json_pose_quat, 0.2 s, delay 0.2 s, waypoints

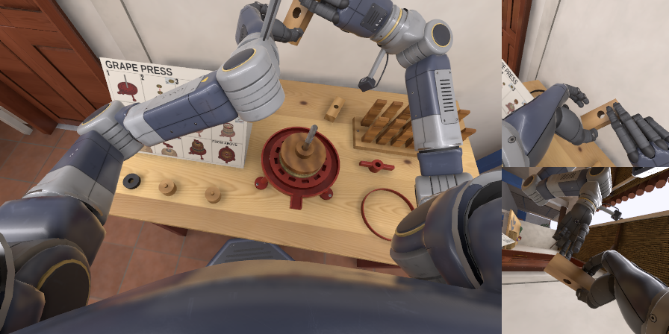R 547 -162 442, 77 64 0, -54 65 53, 24, tips 15 27 124, 24 66 125, 6 65 126, -10 43 56, -22 41 51. L 510 -105 417, 59 -71 -37, -77 -64 0, 54, tips 15 -12 125, 23 -81 126, 6 -82 125, -10 -40 66, -21 -39 60. Base. Head -5 65. Camera 94 -7 681, 42 -4 -91, -9 -100 0
{"right": {"position": [0.547, -0.162, 0.442], "rotation": [0.573, -0.048, 0.705, 0.416], "gripper": 0.024, "thumb": [0.015, 0.027, 0.124], "index": [0.024, 0.066, 0.125], "middle": [0.006, 0.065, 0.126], "ring": [-0.010, 0.043, 0.056], "little": [-0.022, 0.041, 0.051]}, "left": {"position": [0.510, -0.105, 0.417], "rotation": [0.237, 0.750, -0.353, 0.507], "gripper": 0.054, "thumb": [0.015, -0.012, 0.125], "index": [0.023, -0.081, 0.126], "middle": [0.006, -0.082, 0.125], "ring": [-0.010, -0.040, 0.066], "little": [-0.021, -0.039, 0.060]}, "base": [0.000, 0.000, 0.000], "head": [-0.089, 1.135]}

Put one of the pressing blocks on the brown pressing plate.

{"right": {"rotation": [0.572, -0.047, 0.706, 0.415], "gripper": 0.010, "thumb": [0.017, 0.051, 0.116], "index": [0.022, 0.056, 0.122], "middle": [0.005, 0.051, 0.120], "little": [-0.021, 0.041, 0.051]}, "left": {"position": [0.529, -0.130, 0.404], "thumb": [0.015, -0.013, 0.125], "middle": [0.006, -0.081, 0.125], "ring": [-0.010, -0.041, 0.066], "little": [-0.021, -0.039, 0.059]}, "base": [0.001, 0.000, 0.000]}
